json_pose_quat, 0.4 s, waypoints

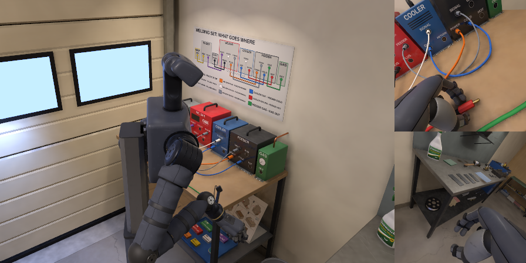R 289 -200 984, 16 10 -98, 86 -50 9, 23, tips 15 28 124, 24 66 126, 6 66 125, -10 41 66, -22 39 60. L 116 555 835, 12 -14 -98, -88 -48 -4, 23, tips 16 -28 124, 24 -66 125, 6 -66 125, -9 -40 66, -21 -39 60. Base. Camera -27 -1143 1938, 13 89 -44, 99 -14 3
{"right": {"position": [0.289, -0.200, 0.984], "rotation": [0.005, -0.861, -0.500, -0.095], "gripper": 0.023, "thumb": [0.015, 0.028, 0.124], "index": [0.024, 0.066, 0.126], "middle": [0.006, 0.066, 0.125], "ring": [-0.010, 0.041, 0.066], "little": [-0.022, 0.039, 0.060]}, "left": {"position": [0.116, 0.555, 0.835], "rotation": [0.029, 0.856, -0.508, 0.085], "gripper": 0.023, "thumb": [0.016, -0.028, 0.124], "index": [0.024, -0.066, 0.125], "middle": [0.006, -0.066, 0.125], "ring": [-0.009, -0.040, 0.066], "little": [-0.021, -0.039, 0.060]}, "base": [0.000, 0.000, 0.000]}

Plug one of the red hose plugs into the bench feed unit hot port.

{"right": {"position": [0.289, -0.199, 0.984], "index": [0.024, 0.065, 0.126], "middle": [0.007, 0.066, 0.125], "ring": [-0.010, 0.041, 0.065], "little": [-0.021, 0.039, 0.060]}, "left": {"position": [0.116, 0.554, 0.833], "rotation": [0.030, 0.859, -0.504, 0.085], "gripper": 0.016, "thumb": [0.015, -0.032, 0.124], "index": [0.024, -0.061, 0.125], "middle": [0.006, -0.062, 0.125], "ring": [-0.010, -0.040, 0.066]}}
